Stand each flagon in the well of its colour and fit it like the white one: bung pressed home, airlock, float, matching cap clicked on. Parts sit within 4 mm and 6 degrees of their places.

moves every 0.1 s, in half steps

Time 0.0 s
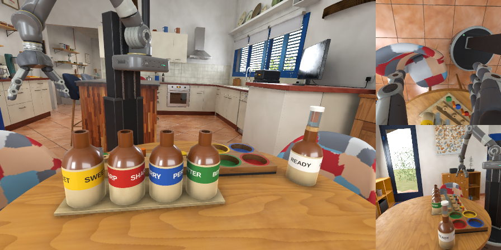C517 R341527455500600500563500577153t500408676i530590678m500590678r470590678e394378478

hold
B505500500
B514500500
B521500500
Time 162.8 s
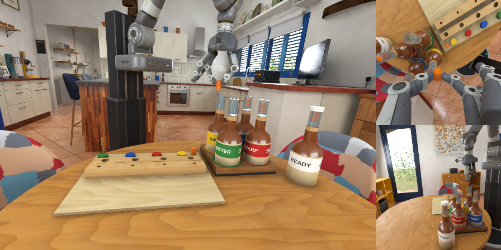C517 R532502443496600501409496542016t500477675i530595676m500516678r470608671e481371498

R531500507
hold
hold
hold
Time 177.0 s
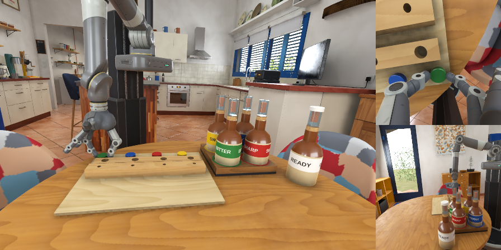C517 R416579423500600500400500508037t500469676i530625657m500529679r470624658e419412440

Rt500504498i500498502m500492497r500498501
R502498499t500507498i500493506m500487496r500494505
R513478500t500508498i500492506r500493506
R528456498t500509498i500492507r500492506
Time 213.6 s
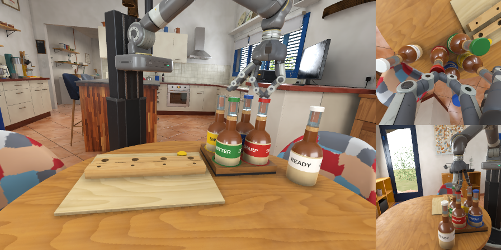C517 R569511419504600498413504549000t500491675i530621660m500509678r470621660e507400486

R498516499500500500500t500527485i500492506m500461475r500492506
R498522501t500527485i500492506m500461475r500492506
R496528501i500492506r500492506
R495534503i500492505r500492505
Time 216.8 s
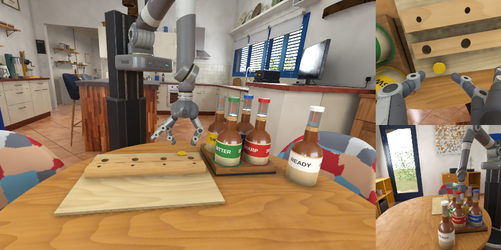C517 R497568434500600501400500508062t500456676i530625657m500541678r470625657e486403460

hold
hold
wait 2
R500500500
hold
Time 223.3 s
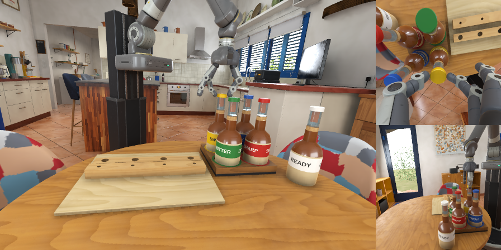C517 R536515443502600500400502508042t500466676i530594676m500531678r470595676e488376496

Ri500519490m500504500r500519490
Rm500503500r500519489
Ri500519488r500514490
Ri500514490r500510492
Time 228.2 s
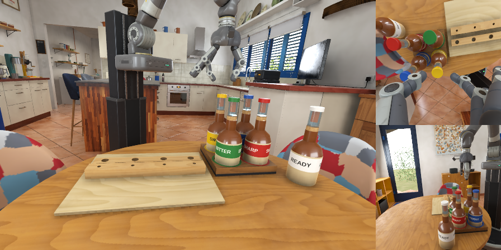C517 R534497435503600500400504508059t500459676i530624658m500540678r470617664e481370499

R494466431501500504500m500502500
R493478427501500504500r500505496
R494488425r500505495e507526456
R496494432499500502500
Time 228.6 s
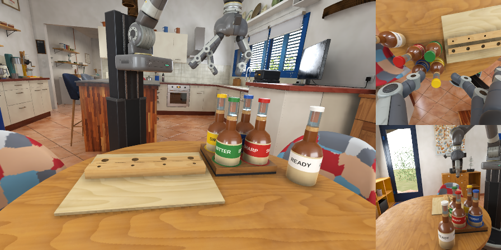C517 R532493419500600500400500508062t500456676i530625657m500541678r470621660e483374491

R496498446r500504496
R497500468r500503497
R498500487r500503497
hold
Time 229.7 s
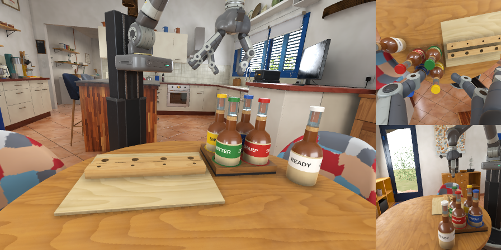C517 R532492413500600500400500508062t500456676i530625657m500541678r470616665e484377487

Rr500506495
hold
hold
Rr500505496
Rr500505496
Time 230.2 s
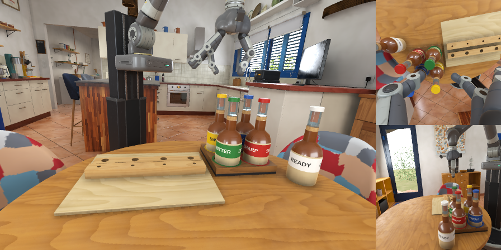C517 R532492413500600500400500508062t500456676i530625657m500541678r470619662e484377487

Rr500505496
Rr500504496
hold
hold
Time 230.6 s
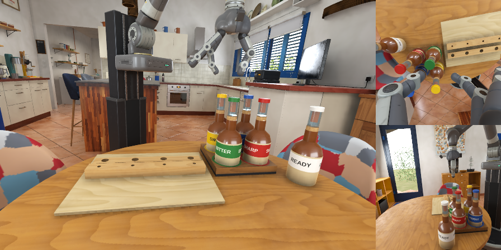C517 R532492413500600500400500508062t500456676i530625657m500541678r470623658e484377487

hold
hold
hold
hold
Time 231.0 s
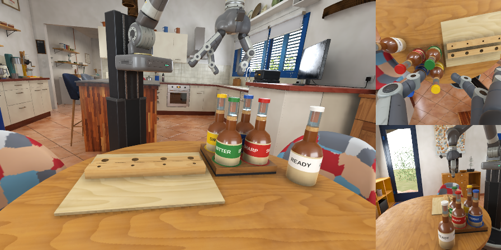C517 R532492413500600500400500508062t500456676i530625657m500541678r470624657e484377487

done
